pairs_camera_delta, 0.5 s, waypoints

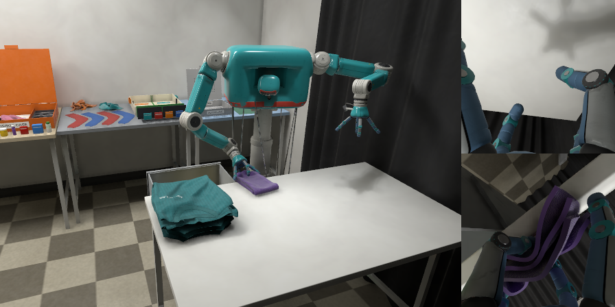R 89 118 1785, 45 75 -49, 34 -64 -69, 6, tips 0 -10 119, 76 0 122, 0 10 119, -82 0 119. L 603 -99 1608, 1 96 27, 25 -26 93, 60, tips 0 37 123, 96 0 109, 0 -37 123, -90 0 114. Base. Camera 1615, 3 -92 -39

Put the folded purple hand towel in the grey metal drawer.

R: position x=+35 y=-123 z=-124 rotation rx=+28.2 ry=-14.8 rz=+13.7 grip=-6 thumb thumb_x=+0 thumb_y=+16 thumb_z=-10 index index_x=-1 index_y=+0 index_z=+0 middle middle_x=+0 middle_y=-23 middle_z=-17 ring ring_x=-3 ring_y=+0 ring_z=-2 | L: position x=+0 y=+0 z=+0 grip=+1 thumb thumb_x=+0 thumb_y=+0 thumb_z=+0 index index_x=+0 index_y=+0 index_z=+0 middle middle_x=+0 middle_y=+0 middle_z=+0 ring ring_x=-4 ring_y=+0 ring_z=-4 | base forward=+0 left=+0 turn_left=+0.0
